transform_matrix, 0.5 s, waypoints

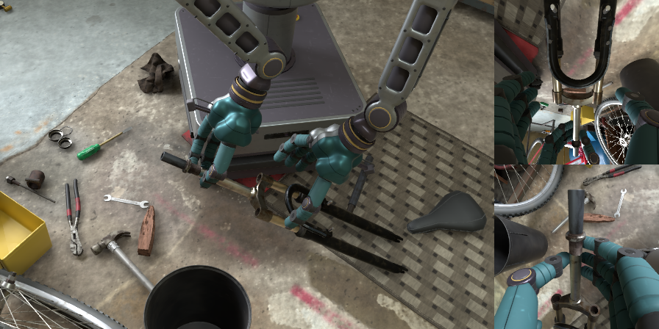R 508 -274 327, 16 -40 -90, -97 11 -22, 18, tips 0 -27 231, 37 17 234, 0 19 235, -37 20 235. L 565 -54 291, -12 -46 -88, 97 -24 -1, 171, tips 0 101 232, 37 -99 235, 0 -99 235, -37 -99 235. Camera 1372 -420 1402, -62 18 -76, 20 98 7
right matrix: -0.185 -0.969 0.162 0.508 -0.911 0.108 -0.397 -0.274 0.368 -0.222 -0.903 0.327; gripper: 0.018; thumb: 0.000 -0.027 0.231; index: 0.037 0.017 0.234; middle: 0.000 0.019 0.235; ring: -0.037 0.020 0.235
left matrix: 0.207 0.971 -0.124 0.565 0.856 -0.241 -0.458 -0.054 -0.474 -0.011 -0.880 0.291; gripper: 0.171; thumb: 0.000 0.101 0.232; index: 0.037 -0.099 0.235; middle: 0.000 -0.099 0.235; ring: -0.037 -0.099 0.235

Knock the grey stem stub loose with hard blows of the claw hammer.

right matrix: -0.189 -0.968 0.166 0.508 -0.909 0.109 -0.401 -0.273 0.370 -0.226 -0.901 0.330; gripper: 0.003; thumb: 0.000 -0.008 0.224; index: 0.037 0.010 0.231; middle: 0.000 0.007 0.231; ring: -0.037 0.008 0.230
left matrix: 0.210 0.971 -0.112 0.558 0.858 -0.238 -0.456 -0.092 -0.470 0.000 -0.883 0.233; gripper: 0.167; thumb: 0.000 0.100 0.232; index: 0.037 -0.098 0.234; middle: 0.000 -0.098 0.234; ring: -0.037 -0.098 0.234
